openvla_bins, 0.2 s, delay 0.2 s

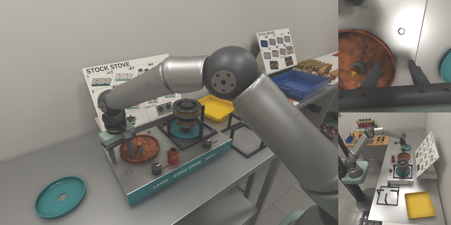R -171 160 671, 3 86 51, -74 36 -57, 57. Camera 569, -2 -86 -51

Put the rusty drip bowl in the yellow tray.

128 128 128 128 128 128 30
